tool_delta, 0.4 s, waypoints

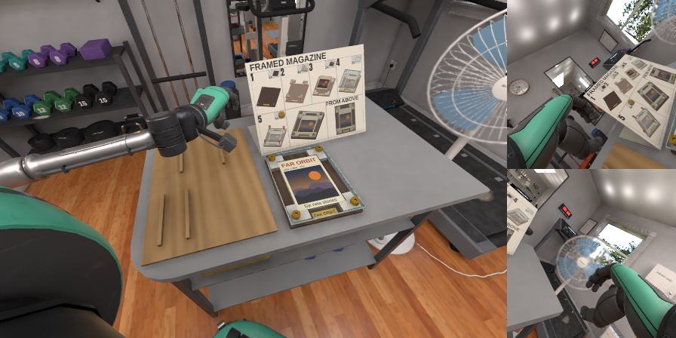R 490 295 214, 39 76 52, 37 -65 66, 34, tips 15 22 125, 24 71 125, 7 72 125, -9 40 66, -22 40 59. L -79 294 479, 16 76 63, -34 64 -69, 34, tips 15 -22 124, 24 -71 125, 6 -72 126, -10 -40 66, -21 -39 60. Base. Head 25 40. Camera 1302, -4 72 69, 100 5 0

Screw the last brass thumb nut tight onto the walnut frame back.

R493503499498500499501t500500500i500500500m500500500r500500500l500500500 L496499497503499494501t500500500m500500500r500500500l500500500 B500500500
